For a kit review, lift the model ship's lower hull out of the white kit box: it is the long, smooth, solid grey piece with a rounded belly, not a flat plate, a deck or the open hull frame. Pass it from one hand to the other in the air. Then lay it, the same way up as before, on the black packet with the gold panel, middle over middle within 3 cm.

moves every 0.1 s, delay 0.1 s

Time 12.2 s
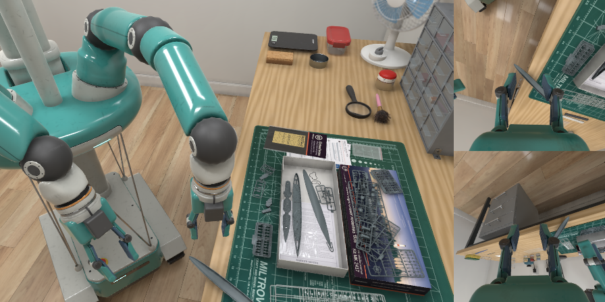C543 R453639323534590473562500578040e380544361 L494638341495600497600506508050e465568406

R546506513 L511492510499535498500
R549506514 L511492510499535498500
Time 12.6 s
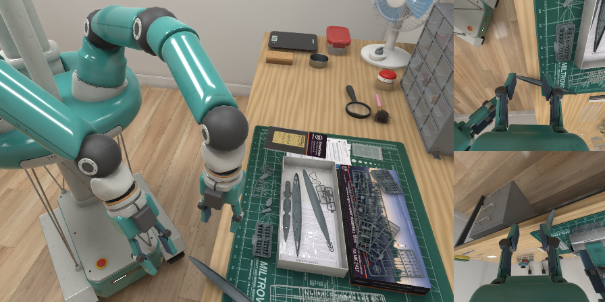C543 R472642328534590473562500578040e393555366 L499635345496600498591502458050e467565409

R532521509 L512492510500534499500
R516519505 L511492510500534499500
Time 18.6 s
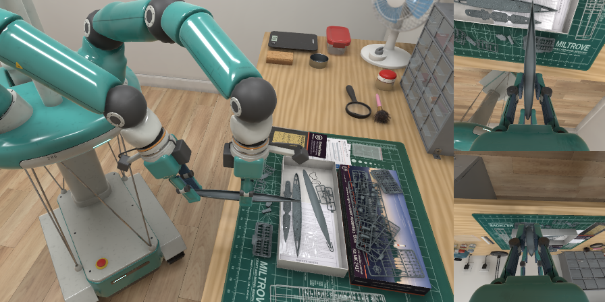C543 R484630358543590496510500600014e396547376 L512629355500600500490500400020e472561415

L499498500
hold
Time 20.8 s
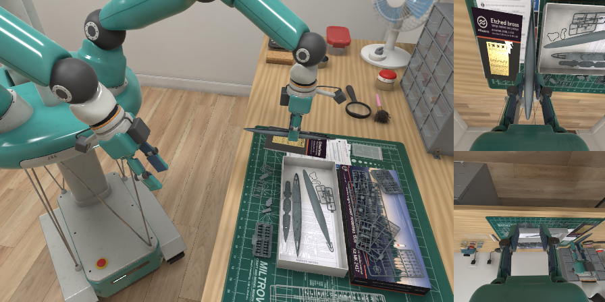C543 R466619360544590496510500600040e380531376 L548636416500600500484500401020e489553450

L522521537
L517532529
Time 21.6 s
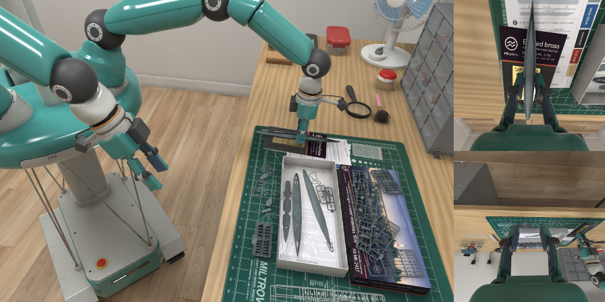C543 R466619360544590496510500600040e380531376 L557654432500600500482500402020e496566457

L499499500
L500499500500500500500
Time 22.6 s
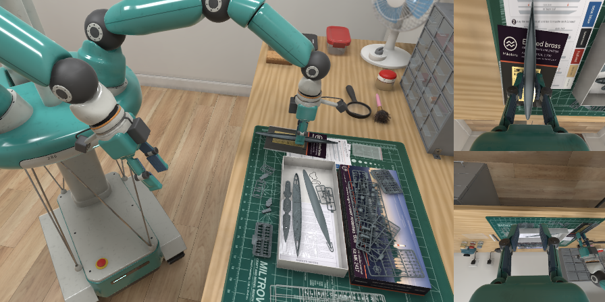C543 R466619360544590496510500600040e380531376 L557655432500600500482500402020e496567457

L500502500
L500502501
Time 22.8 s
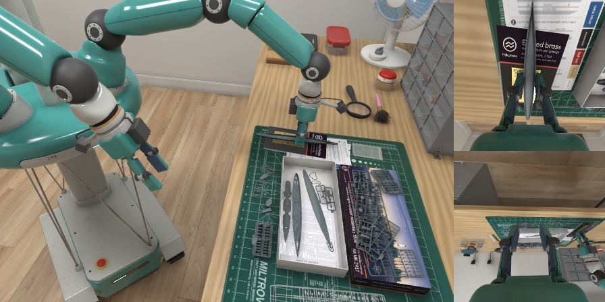C543 R466619360544590496510500600040e380531376 L557656432500600500482500402020e496568457

L500502501
L499502500
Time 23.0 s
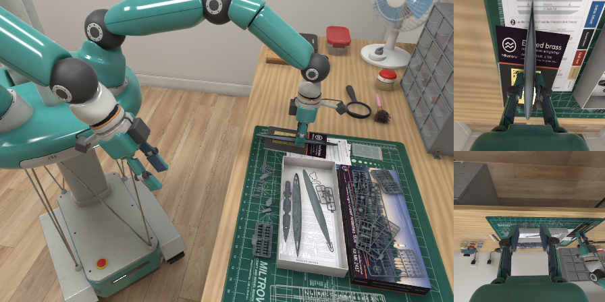C543 R466619360544590496510500600040e380531376 L557657432500600500482500402020e497568457

L499503500
L500499500
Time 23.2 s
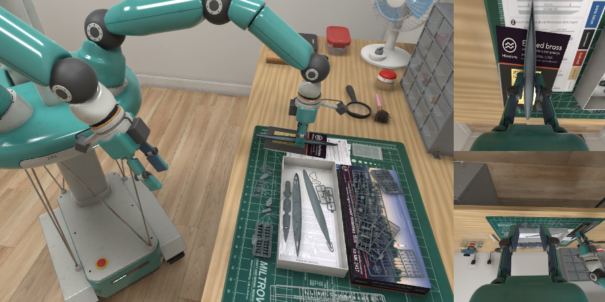C543 R466619360544590496510500600040e380531376 L557657432500600500482500402020e497568457

hold
hold
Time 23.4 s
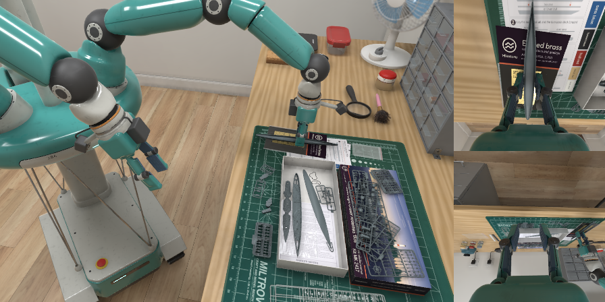C543 R466619360544590496510500600040e380531376 L557657432500600500482500402020e497569457

hold
hold
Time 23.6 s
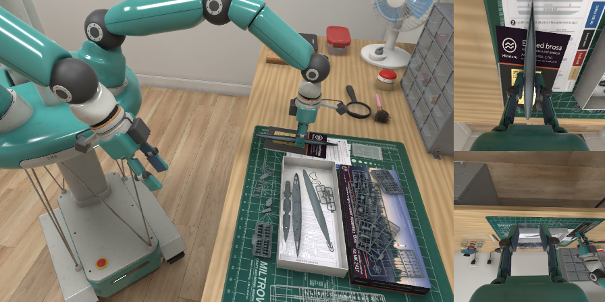C543 R466619360544590496510500600040e380531376 L557657432500600500482500402020e497569457

hold
L499499501
L499498501
L499498501500500500516
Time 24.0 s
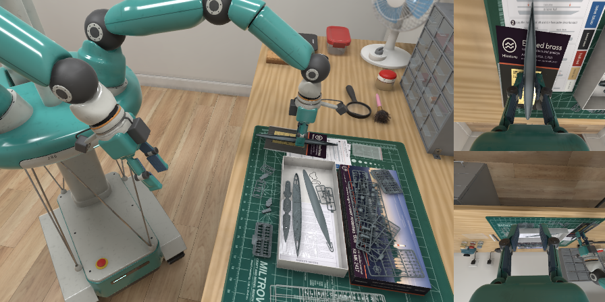C543 R466619360544590496510500600040e380531376 L557657432500600500482500402020e497568457

L500498500
hold
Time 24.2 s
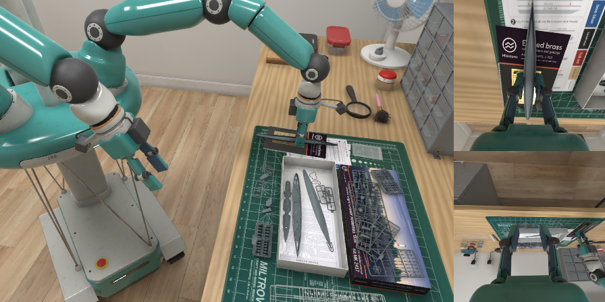C543 R466619360544590496510500600040e380531376 L557657432500600500482500402020e497568457

L500498500
hold
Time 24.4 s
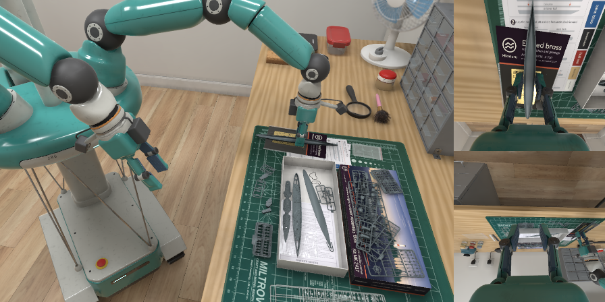C543 R466619360544590496510500600040e380531376 L557657432500600500482500402028e497568457

hold
L499497501
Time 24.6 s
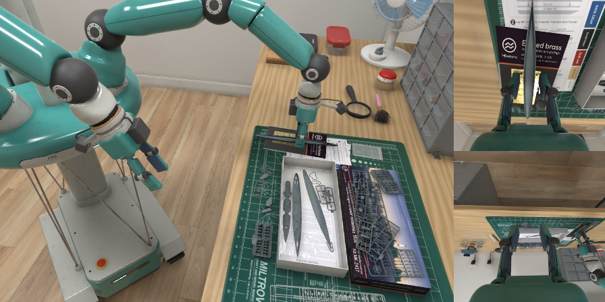C543 R466619360544590496510500600040e380531376 L557657432500600500482500402036e497568457

L499493501
L500486500
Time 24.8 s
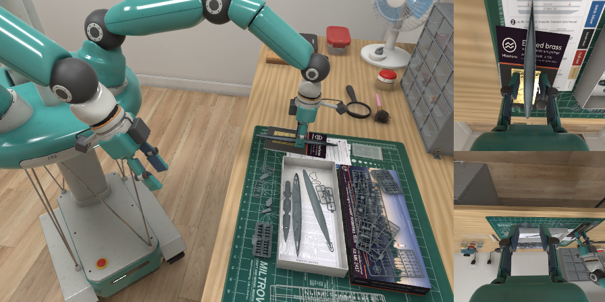C543 R466619360544590496510500600040e380531376 L557657432500600500482500402036e496568457

L500472500
L500460500
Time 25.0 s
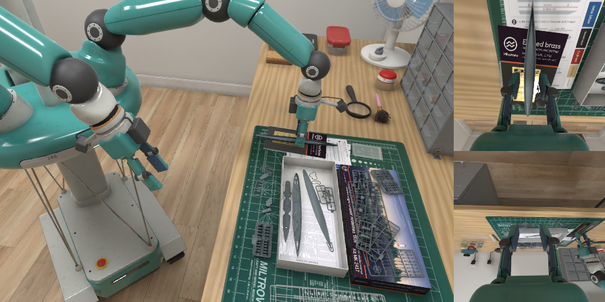C543 R466619360544590496510500600040e380531376 L557654432500600500482500402036e496566457

L499457500
L499461500
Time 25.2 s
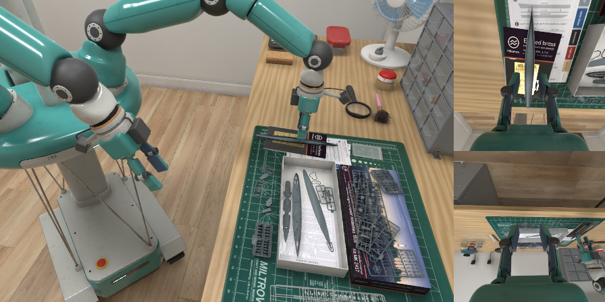C543 R466619360544590496510500600040e380531376 L557646432500600500482500402036e495562457

L500474501
L500487501
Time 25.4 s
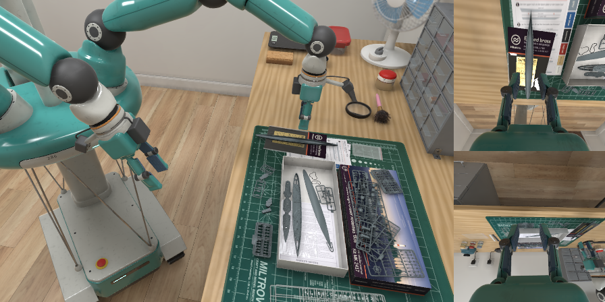C543 R466619360544590496510500600040e380531376 L557640432500600500482500402036e493558458

L500495500
L500497500
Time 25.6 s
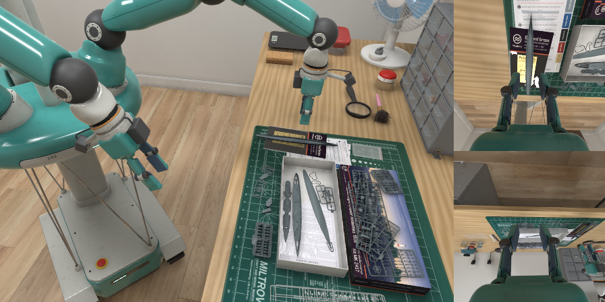C543 R466619360544590496510500600040e380531376 L557635432500600500482500402036e493557458

hold
hold
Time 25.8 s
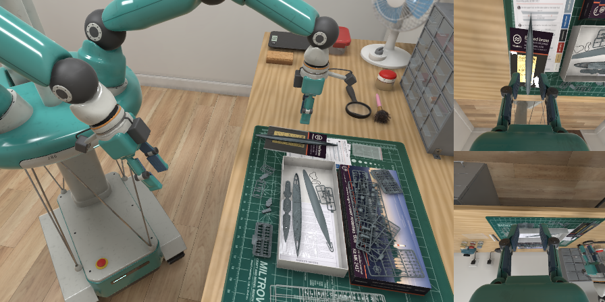C543 R466619360544590496510500600040e380531376 L557634432500600500482500402036e493557458

hold
hold
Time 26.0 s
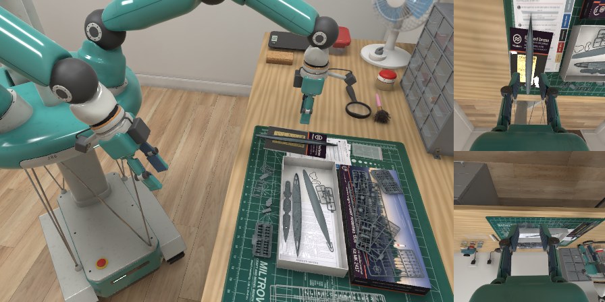C543 R466619360544590496510500600040e380531376 L557634432500600500482500402036e493557458

hold
hold
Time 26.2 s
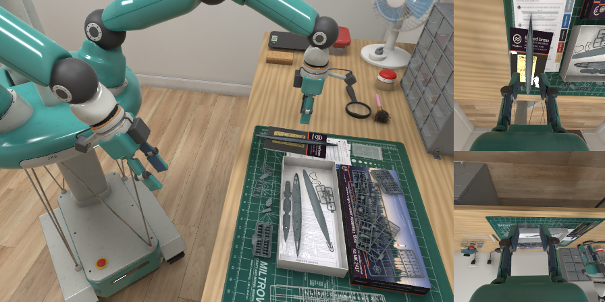C543 R466619360544590496510500600040e380531376 L557634432500600500482500402036e493557458

hold
hold
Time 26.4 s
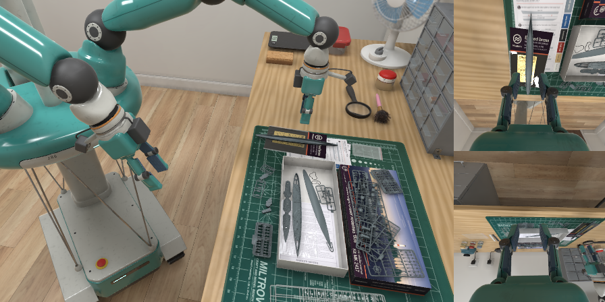C543 R466619360544590496510500600040e380531376 L557634432500600500482500402036e493557458

done
